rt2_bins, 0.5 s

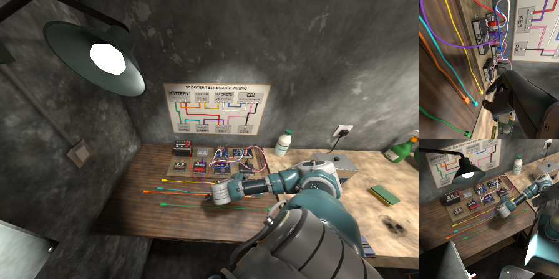R 292 -427 70, -46 -55 -69, 76 -65 2, 4, tips 15 33 124, 15 61 126, 6 44 74, -10 40 66, -21 39 60. Base. Camera 117 -59 719, 58 -47 -66, -63 -77 0

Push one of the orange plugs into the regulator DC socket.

0 119 133 108 129 130 127 244 128 128 128 128 128 128 128 128 128 128 128 128 128 128 128 128 128 128
